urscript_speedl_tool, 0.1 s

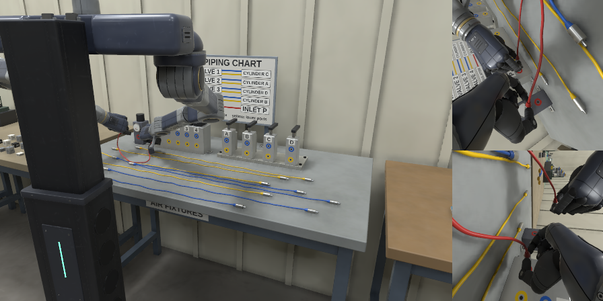R -338 475 1469, 15 63 76, -95 -11 28, 2, tips 18 34 106, 18 58 108, 7 45 64, -10 42 57, -21 41 52. L -480 426 1478, -5 52 85, -97 -23 9, 2, tips 19 -34 106, 19 -57 108, 7 -45 63, -10 -43 56, -22 -42 51. Base. Camera 1366, 0 33 94, 100 0 0

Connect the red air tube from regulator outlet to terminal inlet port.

speedl(in_tool([0.008, 0.010, -0.006, 0.12, -0.02, 0.20]), a=5) # right
rq_move(255) # right
set_thumb([0.000, 0.000, 0.000]) # right
set_index([0.000, 0.000, 0.000]) # right
set_middle([0.000, 0.000, 0.000]) # right
set_ring([0.000, 0.000, 0.000]) # right
set_little([0.000, 0.000, 0.000]) # right
speedl(in_tool([0.017, -0.050, 0.110, 0.27, 0.12, 0.59]), a=5) # left
rq_move(255) # left
set_thumb([0.000, 0.000, 0.000]) # left
set_index([0.000, 0.000, 0.000]) # left
set_middle([0.000, 0.000, 0.000]) # left
set_ring([0.000, 0.000, 0.000]) # left
set_little([0.000, 0.000, 0.000]) # left
set_base([0.000, 0.000, 0.00])
